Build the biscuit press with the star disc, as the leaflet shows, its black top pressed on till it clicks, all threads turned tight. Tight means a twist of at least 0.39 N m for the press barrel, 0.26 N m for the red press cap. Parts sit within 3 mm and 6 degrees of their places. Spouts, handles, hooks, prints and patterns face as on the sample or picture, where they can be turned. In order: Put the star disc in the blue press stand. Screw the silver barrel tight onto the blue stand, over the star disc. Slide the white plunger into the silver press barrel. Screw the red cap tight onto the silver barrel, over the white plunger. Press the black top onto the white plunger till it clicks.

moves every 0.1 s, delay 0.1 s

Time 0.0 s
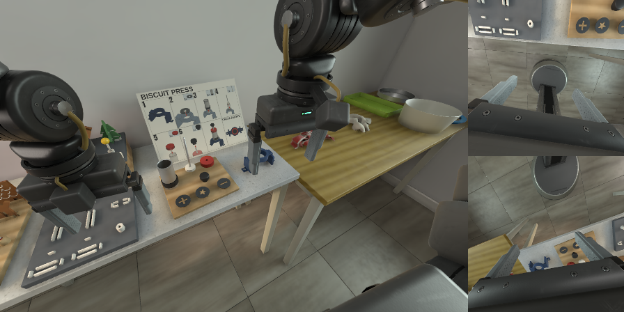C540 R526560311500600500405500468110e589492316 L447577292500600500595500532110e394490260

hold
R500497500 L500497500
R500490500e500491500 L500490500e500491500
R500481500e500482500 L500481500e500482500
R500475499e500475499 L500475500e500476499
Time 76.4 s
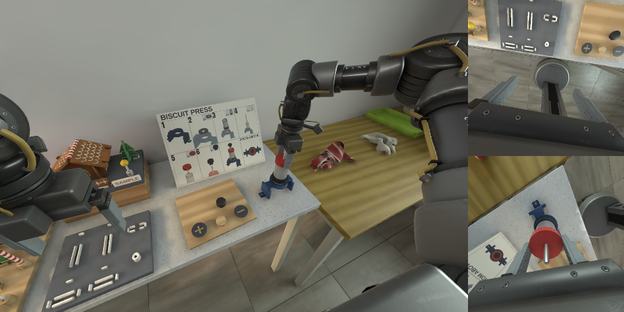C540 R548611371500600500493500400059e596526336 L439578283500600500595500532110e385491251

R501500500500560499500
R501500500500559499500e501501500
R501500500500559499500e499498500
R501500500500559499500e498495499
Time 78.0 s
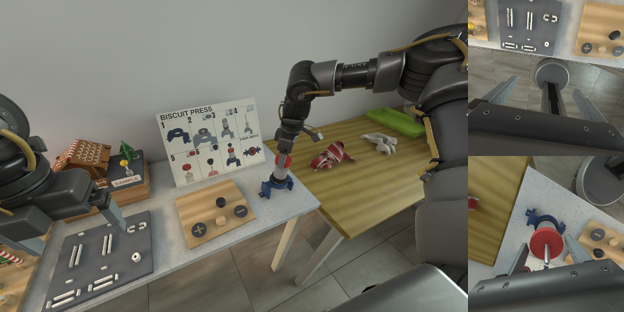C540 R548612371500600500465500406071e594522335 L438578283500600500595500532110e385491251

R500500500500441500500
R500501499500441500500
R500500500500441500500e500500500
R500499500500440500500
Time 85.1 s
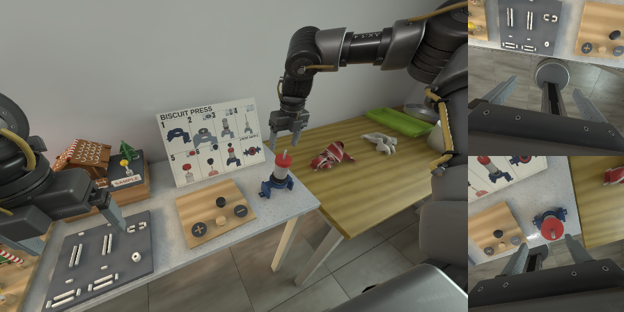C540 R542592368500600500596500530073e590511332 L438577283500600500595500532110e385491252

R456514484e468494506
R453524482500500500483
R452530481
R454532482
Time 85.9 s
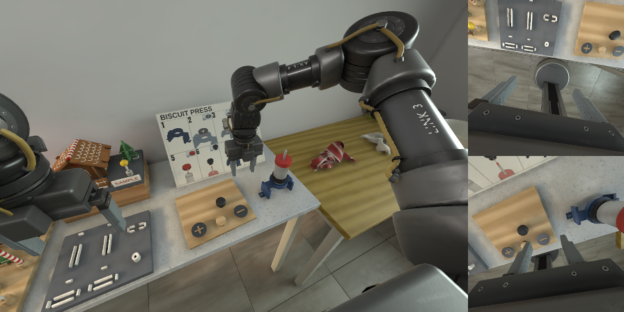C540 R508613355500600500596500530056e565519339 L438577283500600500595500532110e385491251

R461540485
R467539487
R475536490
R485530494
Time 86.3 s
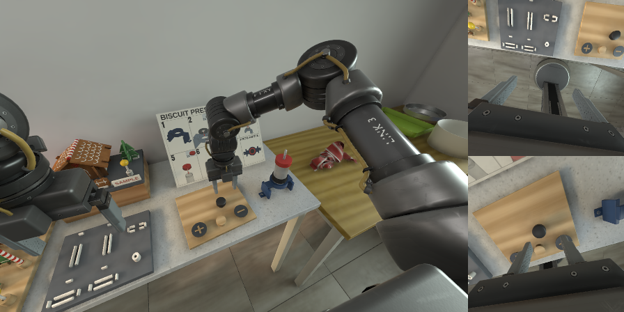C540 R493629350500600500596500530056e549529342 L439577283500600500595500532110e385491251

R493522497
R498512499
R500505500
hold
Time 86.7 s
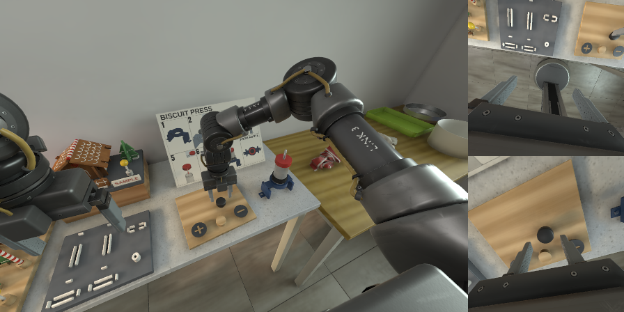C540 R490637348500600500596500530056e543536343 L438577283500600500595500532110e385491251

hold
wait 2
R500504501
R500509502
R500518501
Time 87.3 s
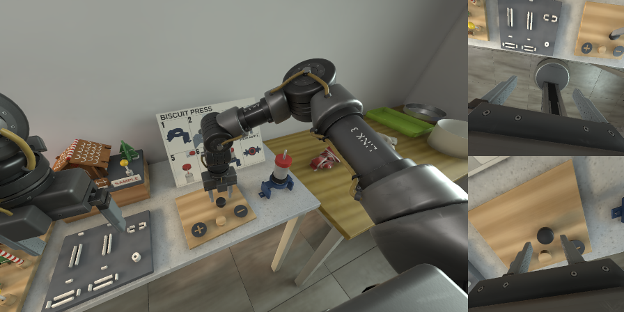C540 R490639349500600500596500530056e543538344 L438577283500600500595500532110e385491251

R499523501
R500521500
R500514500
R500507500
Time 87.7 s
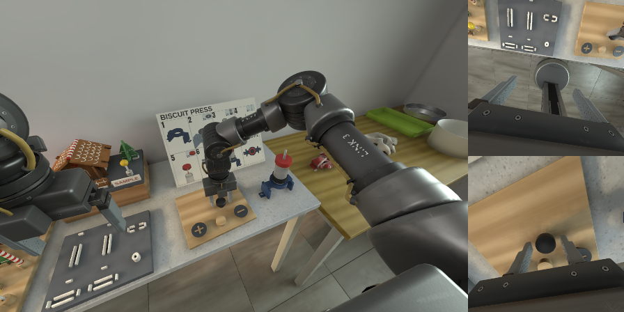C540 R490646349500600500596500530056e542543344 L439577283500600500595500532110e385491251

hold
hold
R500500499500500500470
hold
hold
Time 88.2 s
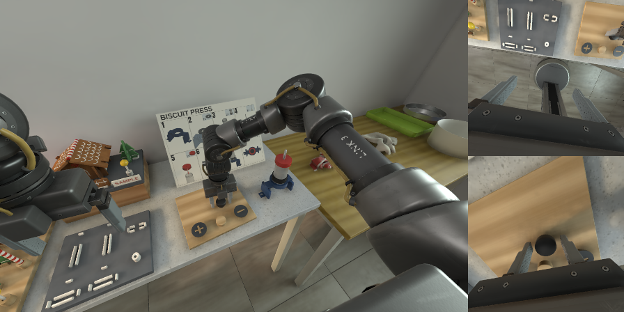C540 R490647349500600500596500530053e542544344 L438577283500600500595500532110e385491251

hold
hold
hold
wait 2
R500495500
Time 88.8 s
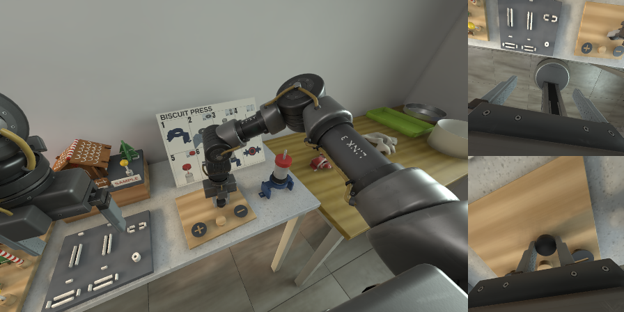C540 R490647349500600500596500530036e542544344 L438577283500600500595500532110e385491251

R501489500
R501479501
R503470501e507477497
R508460504e512467495
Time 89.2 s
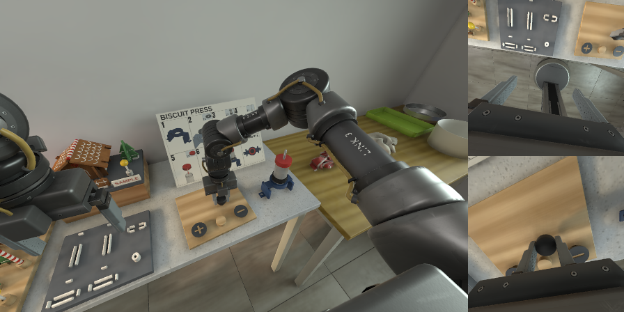C540 R490642349500600500596500530036e543541344 L438577283500600500595500532110e385491251

R516454506e520463494
R525453509e529466494
R532454511
R537458514
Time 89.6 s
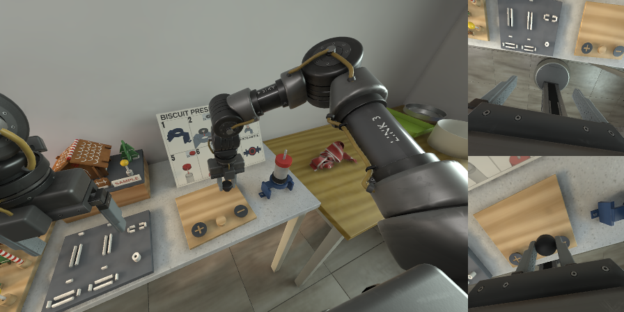C540 R498623352500600500596500530036e551528342 L439577283500600500595500532110e385491251

R540461516
R542464516
R543466516
R544468516
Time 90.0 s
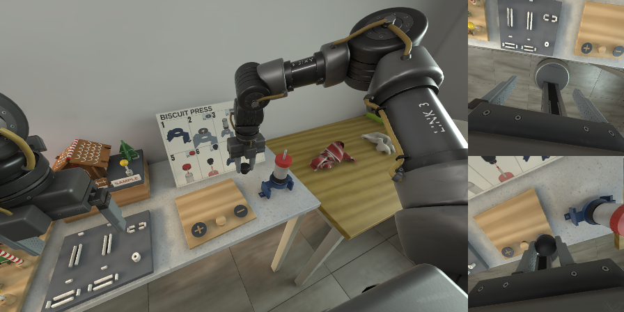C540 R516606359500600500596500530036e571516338 L438577283500600500595500532110e385491251

R545468517e533482486
R546470518e531483485
R546472518e528486485
R544478516e525490487
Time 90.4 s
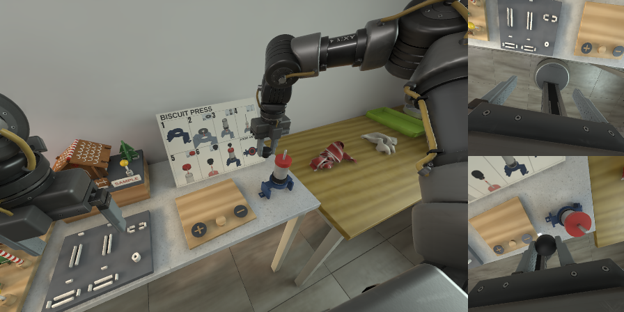C540 R532596365500600500596500530036e581511333 L438578283500600500595500532110e385491251

R539483514
R530493511
R521502508
R512509505500500499500
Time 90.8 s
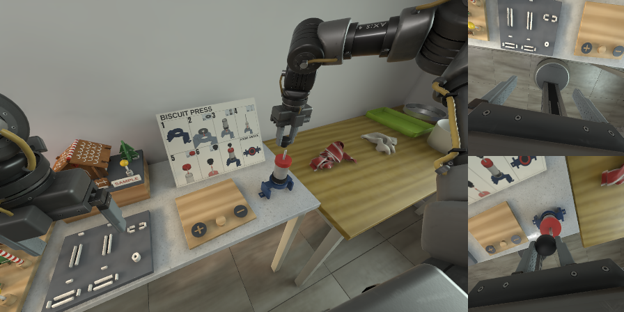C540 R546590370499600500596500530036e591508329 L438578283500600500595500532110e385491251

R504510502
R500507500
hold
hold
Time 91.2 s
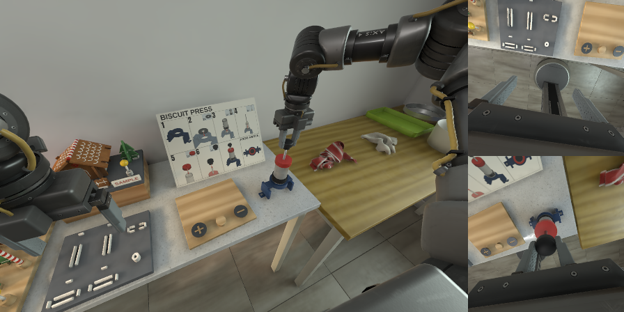C540 R548594371500600500595500530036e592510329 L438578283500600500595500532110e385491251

hold
R500500500
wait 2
R500501500
R500503499
R500504499
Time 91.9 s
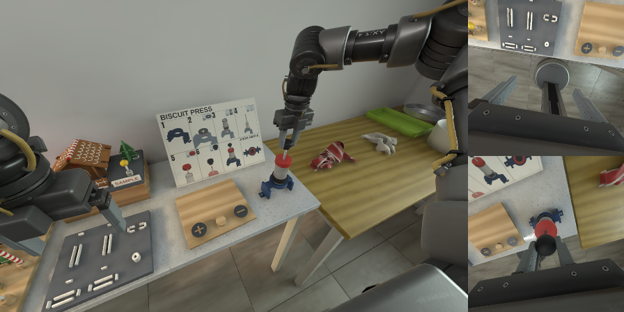C540 R548594371500600500595500530036e592510330 L438578283500600500595500532110e385491251

R500505500
R500505500
R500505500
R500505499
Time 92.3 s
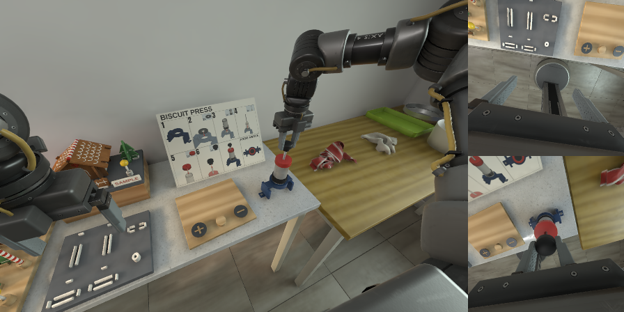C540 R548596371500600500596500530036e593512330 L438578283500600500595500532110e385491251

R500505499
R500505500
R500505500
R500507500
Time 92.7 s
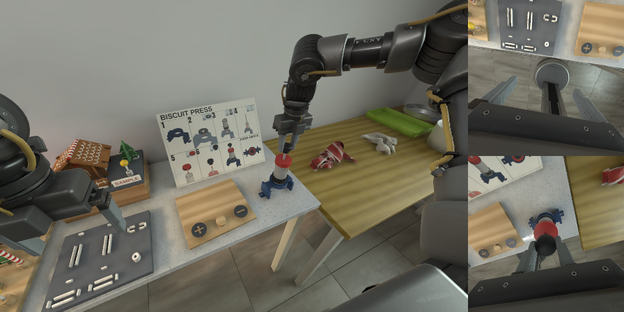C540 R548597371500600500595500530036e593513331 L438578283500600500595500532110e385491252

R501509500
R501511501
R501513501
R501515501
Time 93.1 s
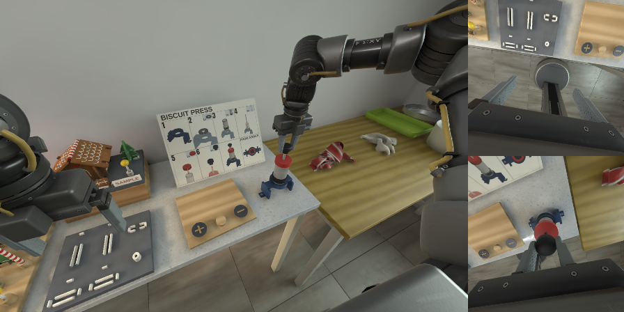C540 R548598372500600501596500530036e593513332 L439578284500600500595500532110e385491252

R501517501
R501518501
hold
hold
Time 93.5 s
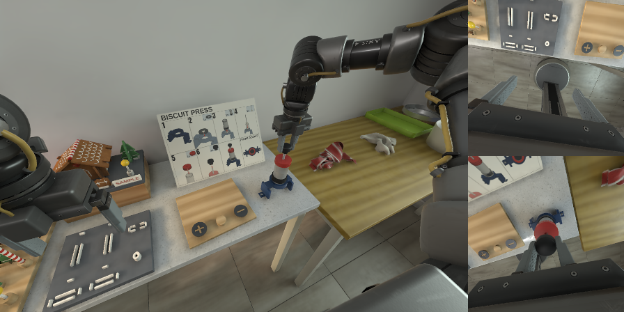C540 R548598372500600502596499530036e593513332 L439578284500600500595500532110e385491253

R501508501
R501501501498500500518
R501499501
hold
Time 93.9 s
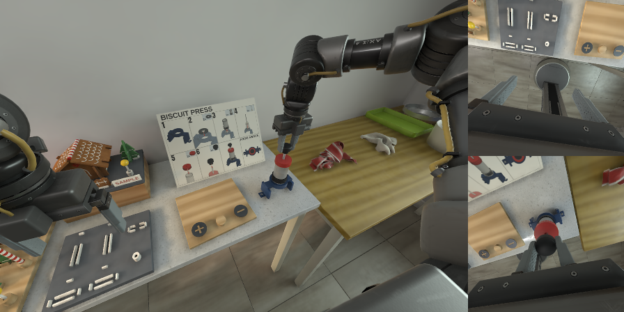C540 R548597371500600500596500529036e593513331 L438578283500600500595500532110e385491251

hold
hold
hold
R500499500
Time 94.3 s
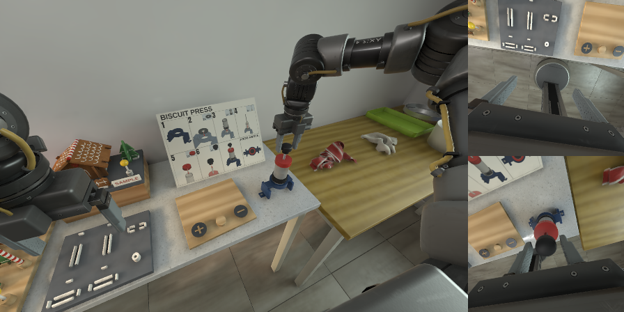C540 R548597371500600500596500530054e593513331 L438577283500600500595500532110e385491251

R500496500
R500490500500500500516
R500480500
R500472500
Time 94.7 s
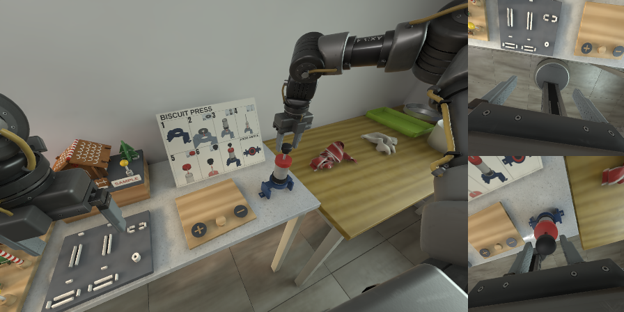C540 R548596371500600499596500530056e593512330 L438577283500600500595500532110e385491251

R500468500e494481490
R500469500
R500476500
R500485499
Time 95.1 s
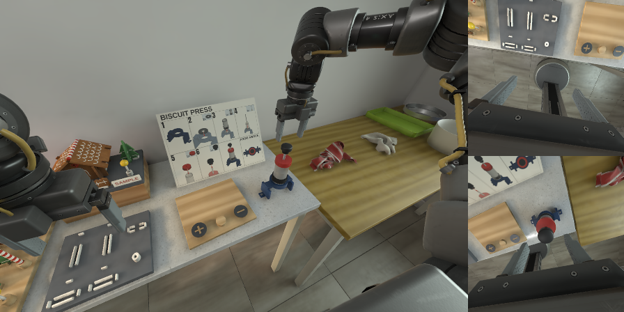C540 R548584371500600500596500529070e591505327 L438578283500600500595500532110e385491251

hold
R500498500
hold
R500500500
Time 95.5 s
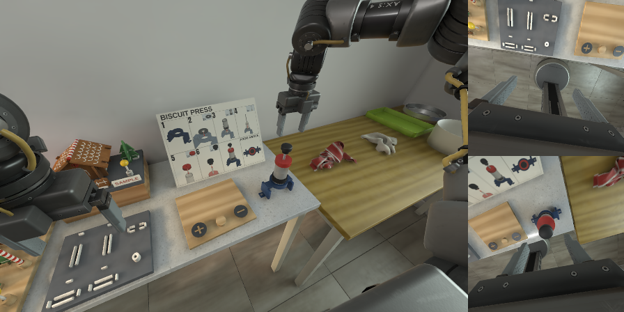C540 R548580371500600499596500529070e590503326 L438578283500600500595500532110e385491251

hold
hold
hold
hold
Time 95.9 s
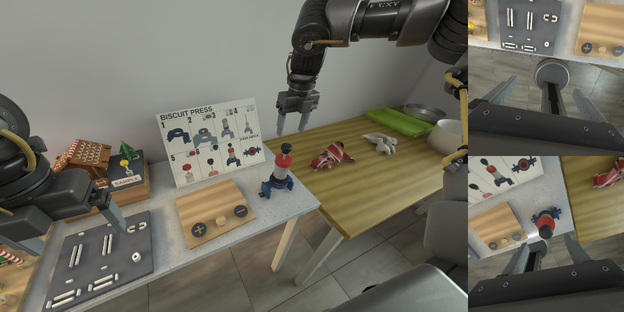C540 R548580371500600499596500530070e590503326 L438578283500600500595500532110e385491251

hold
hold
hold
hold
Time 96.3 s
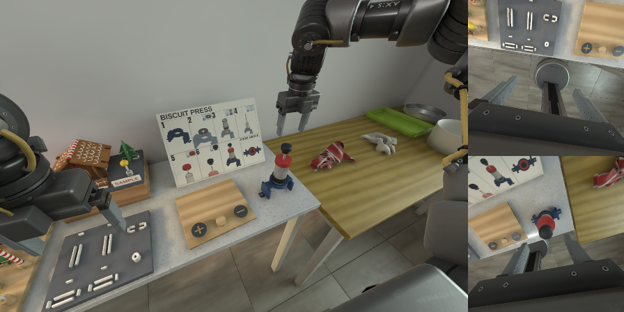C540 R548580371500600499596500530070e590503326 L438578283500600500595500532110e385491251

done
